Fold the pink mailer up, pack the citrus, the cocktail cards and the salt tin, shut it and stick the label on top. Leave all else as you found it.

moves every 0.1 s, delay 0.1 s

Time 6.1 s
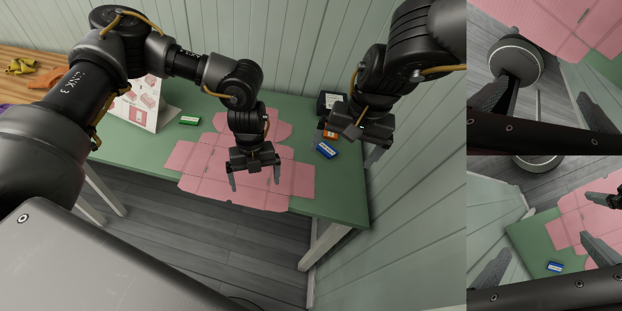C550 R562603333500600500409500542110e583497282 L515636336511598482599490506110e451545357 E525550

L493492518512513505500e517474495
L494493516510511505500e515477495
L495494514508509505500e514481495
L496494511506506504500e509485496
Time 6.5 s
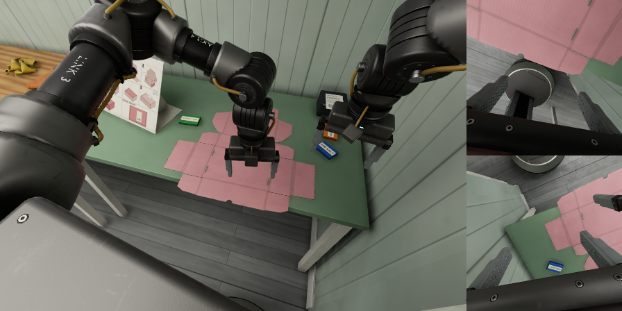C550 R562604333500600500409500542110e583497282 L512634343502600495599497488110e457536355 E525550

L498495508505504502500e506490497
L498497505503502501500e503494498
hold
hold
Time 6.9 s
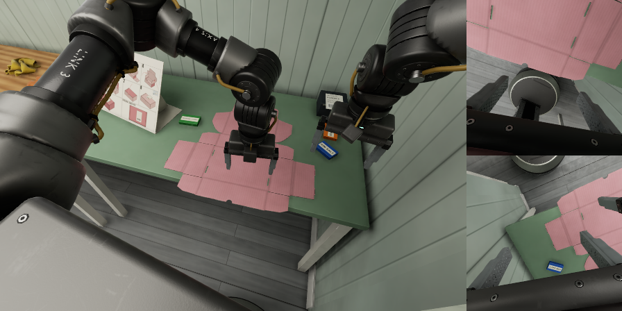C550 R562604333500600500409500542110e583497282 L512632345500600500599500485110e459533354 E525550

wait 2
B500500504
B500500512
B500500521
R498500500 B500500529
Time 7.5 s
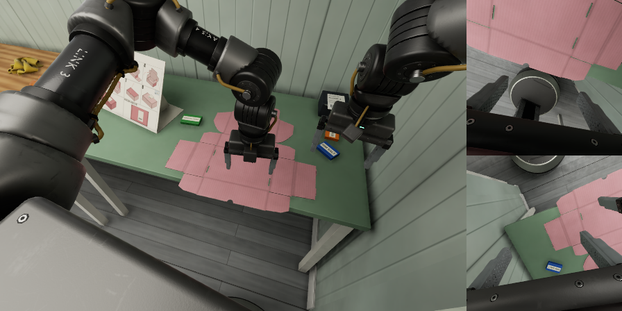C550 R562604333500600500409500542110e582497283 L511632345500600500599500485110e457533354 E525550

L498500500 B500500537
R498500500 B500500545
L499500500 B500500551
B500500558
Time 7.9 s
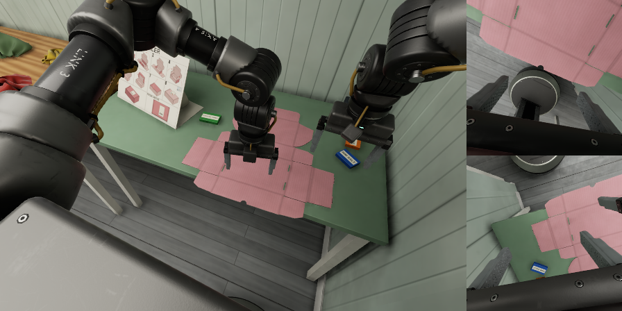C550 R562604333500600500409500542110e581497284 L511632345500600500599500485110e456533353 E525550

L499500500 B500500564
R499499501 B500500568
B500500573
R499500500 B500500577
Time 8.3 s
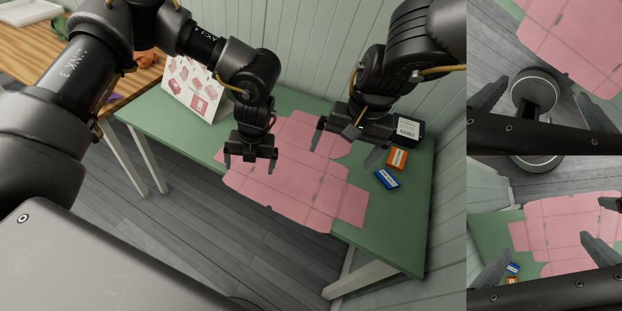C550 R562603333500600500409500542110e581497284 L511632345500600500599500485110e455533353 E525550

B500500580
B500500580
B500500582
B500500583
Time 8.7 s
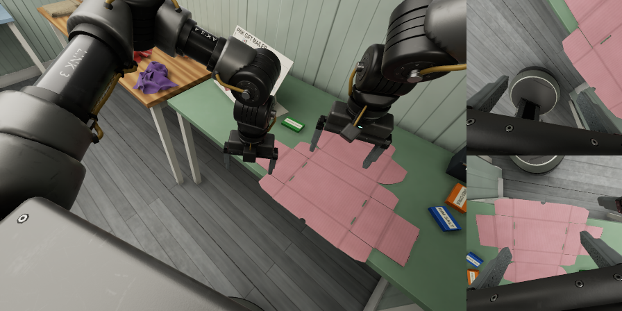C550 R562604333500600500409500542110e581497285 L511632345500600500599500485110e454533353 E525550

B500500582
L499500500 B500500580
B500500578
B500500574
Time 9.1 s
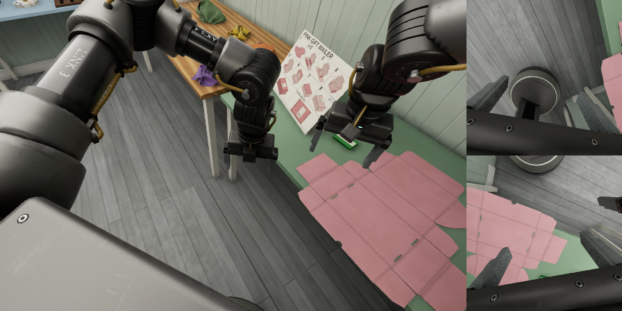C550 R562604333500600500409500542110e581497284 L511632345500600500599500485110e455533353 E525550

B500500570
B500500566
B500500559
L501499499 B500500554
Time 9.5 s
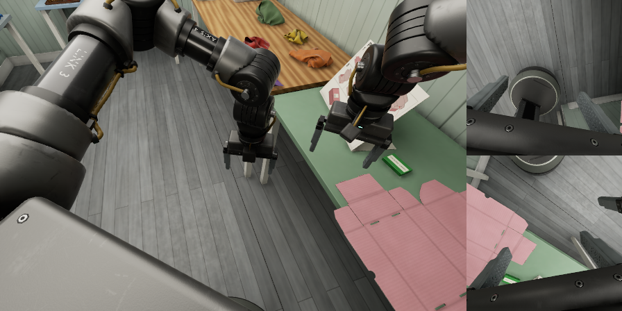C550 R562604333500600500409500542110e581497284 L511632345500600500599500485110e456533353 E525550

R501499499 B500500547
B500500539
B500500531
R501500499 B500500523
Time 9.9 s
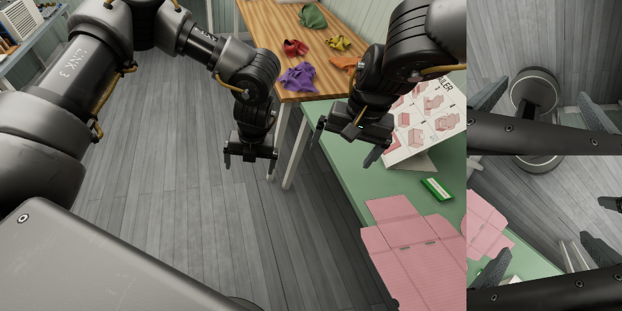C550 R562603333500600500409500542110e582497283 L511632345500600500599500485110e457533354 E525550

L502500500 B500500514
R502500499 B500500506
hold
L501500499
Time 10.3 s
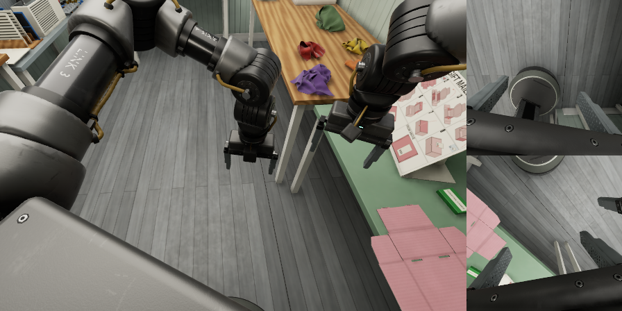C550 R562603333500600500409500542110e583497282 L512632345500600500599500485110e459533354 E525550

hold
hold
hold
B502500500
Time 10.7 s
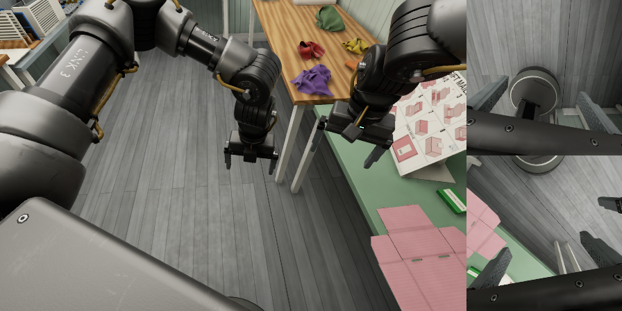C550 R562603333500600500409500542110e583497282 L512632345500600500599500485110e459533354 E525550

B508500500
B517500501
B527500501
B537500502
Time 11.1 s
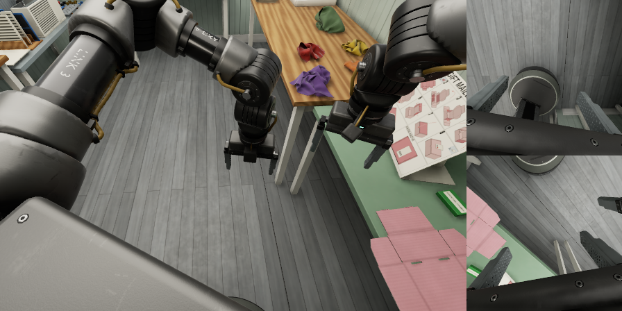C550 R562603333500600500409500542110e584497285 L512632345500600500599500485110e460533357 E525550

B545500502
B552500502
B557500502
B561500503
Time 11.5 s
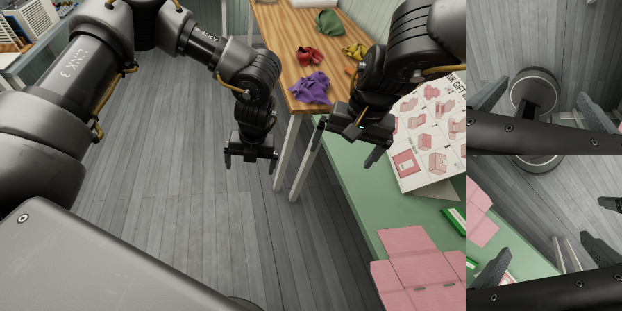C550 R562603333500600500409500542110e584497285 L512632345500600500599500485110e460533357 E525550

B564500503
B566500503
B566500503
B564500503
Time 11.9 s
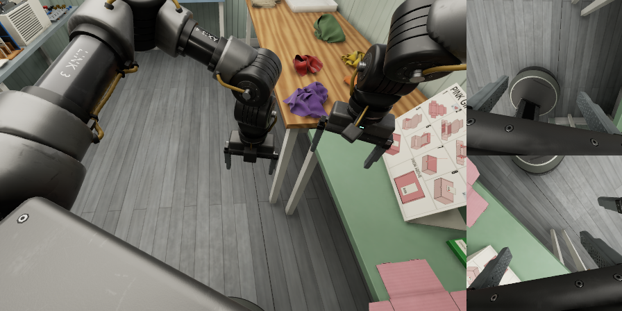C550 R562603333500600500409500542110e584497285 L512632345500600500599500485110e460533357 E525550

B560500502
B555500502
B549500502
B541500502
